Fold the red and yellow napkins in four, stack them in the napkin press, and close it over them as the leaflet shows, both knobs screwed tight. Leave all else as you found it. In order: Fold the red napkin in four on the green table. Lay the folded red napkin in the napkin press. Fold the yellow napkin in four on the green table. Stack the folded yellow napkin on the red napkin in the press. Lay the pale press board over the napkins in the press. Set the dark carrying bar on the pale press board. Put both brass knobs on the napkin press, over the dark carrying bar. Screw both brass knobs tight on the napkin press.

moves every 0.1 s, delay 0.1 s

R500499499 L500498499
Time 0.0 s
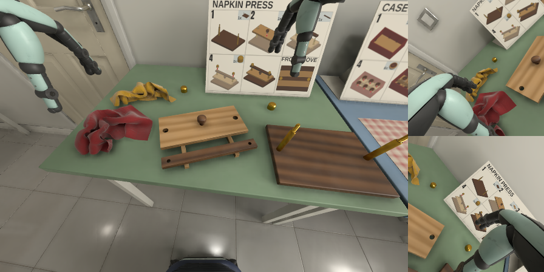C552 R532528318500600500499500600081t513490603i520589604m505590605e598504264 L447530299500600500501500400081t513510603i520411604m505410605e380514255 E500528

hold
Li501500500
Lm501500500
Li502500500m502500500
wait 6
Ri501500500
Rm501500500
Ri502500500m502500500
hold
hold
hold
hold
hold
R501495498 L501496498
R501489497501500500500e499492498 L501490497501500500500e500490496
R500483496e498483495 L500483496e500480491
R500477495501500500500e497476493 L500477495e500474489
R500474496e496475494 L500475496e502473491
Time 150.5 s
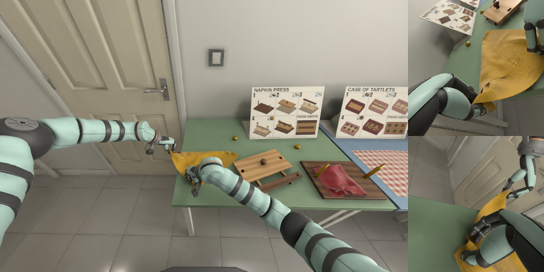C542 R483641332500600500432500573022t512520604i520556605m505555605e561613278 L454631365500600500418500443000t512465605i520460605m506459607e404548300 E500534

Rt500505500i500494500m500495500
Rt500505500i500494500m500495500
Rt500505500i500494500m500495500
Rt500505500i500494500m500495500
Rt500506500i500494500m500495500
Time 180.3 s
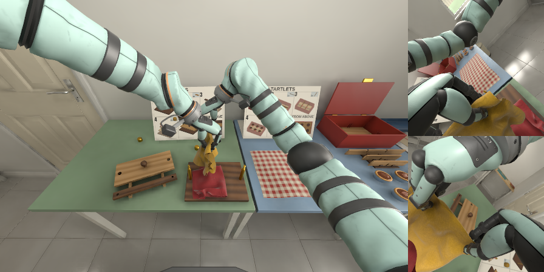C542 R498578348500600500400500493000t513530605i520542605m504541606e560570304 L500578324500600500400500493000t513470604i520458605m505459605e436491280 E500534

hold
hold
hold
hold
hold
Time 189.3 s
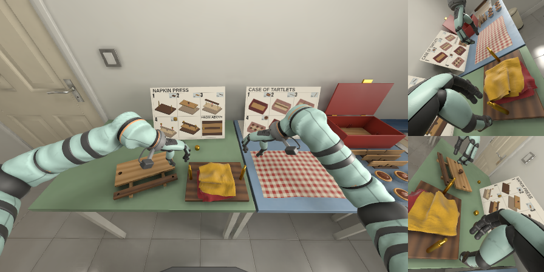C542 R543599337500600500418500558032t513517604i520562605m506562605e603590276 L470599327501600500418501443032t513483605i520439606m505438605e385570284 E500534

R526490488500521500500 L438491505500478501500e476511466
R526490488500521500500 L438490505500479501500e480507467
R525491489499519500500 L442491506500480501500e484504471
R515494493499512499500 L464494503499487501500e491501484
R505498497
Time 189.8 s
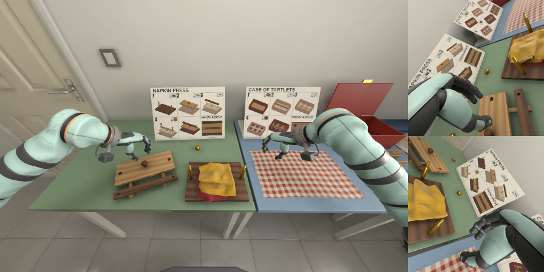C542 R558594332499600500449499586032t513517604i520562605m506562605e616584265 L435594331501600501448501414032t513483605i520439606m505438605e372575264 E500534

R501499500500500500500 L498500501
hold
hold
R500498498 L501498497501501500500
L504498496501503499500e500499500
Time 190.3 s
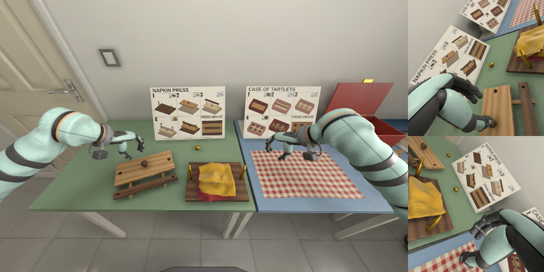C542 R559594331500600500450500587032t513517604i520562605m506562605e616584264 L434594331500600500450500414032t513483605i520439606m505438605e371575264 E500534

L508497496501506497500e499498499
L512495495502509495500e498497498
L516494493503511493500e497495497
L520491491504513490500e496494496
L523488489505515487500e495494494
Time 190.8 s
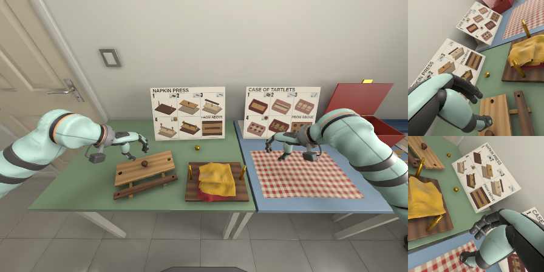C542 R559594331500600500450500587032t513517604i520562605m506562605e616584264 L439592330507600503439506421032t513483605i520439606m505438605e370573263 E500534

L525484488506515484500e495492494
L526479487506514481500e495489494
L526474487507511478500e495488493
L524469489507508475500e494489491
L520464493507503473500e495488492
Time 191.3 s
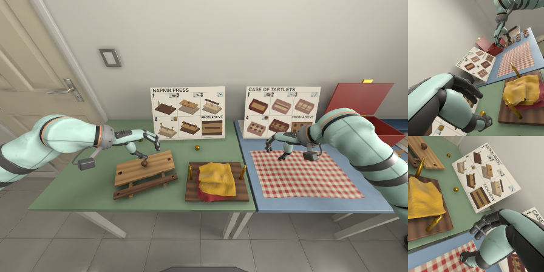C542 R559594331500600500450500587032t513517604i520562605m506562605e616584264 L456581323543590509429540443032t513483605i520439606m505438605e367566258 E500534

L513460499506497471500e495488491
L504460507505491470500e495488490
L493461517504484471500e496488491
L484463527503477473500e498491495
L475466537503472476500e500499501
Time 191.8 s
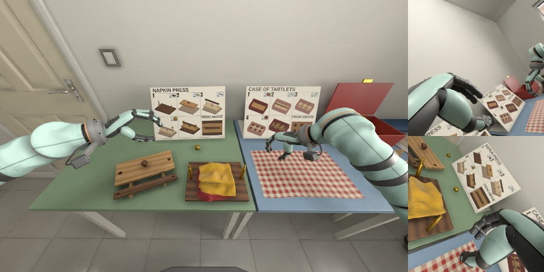C542 R559594331500600500450500587032t513517604i520562605m506562605e616584264 L459559328579555528469575441032t513483605i520439606m505438605e364558253 E500534

L468471545502468479500e504508509
L464482549499466482500e507516516
L463497547493465488500e509517520
L465514541485467494500e511518522
L470527532479471500500e512516522
